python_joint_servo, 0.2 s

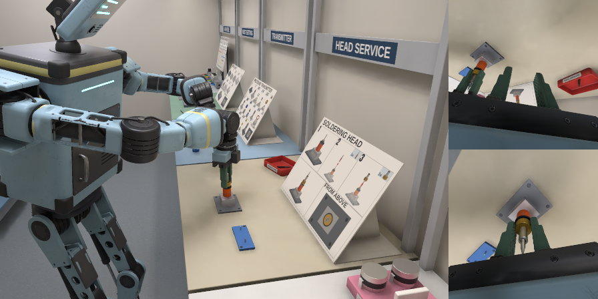R joints 88 -5 -88 61 -103 87 -105, 488 74 85, 0 -1 -100, 15 99 -1, 25. L joints 63 68 -59 129 -113 70 -148, 417 259 147, 38 -26 -89, 44 89 -7, 38. Torso joints 505. Base. Camera 741 -915 592, -24 90 -36, 97 24 -3
right.servo_j([1.538, -0.090, -1.536, 1.059, -1.789, 1.523, -1.840])
right.gripper.move(0.025)
left.servo_j([1.108, 1.191, -1.024, 2.244, -1.974, 1.216, -2.582])
left.gripper.move(0.038)
torso.move(0.505)
base.move(0.000, 0.000, 0.000)

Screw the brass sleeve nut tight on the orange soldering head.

right.servo_j([1.526, -0.083, -1.516, 1.070, -1.812, 1.531, -1.377])
right.gripper.move(0.014)
left.servo_j([1.108, 1.189, -1.025, 2.245, -1.975, 1.217, -2.580])
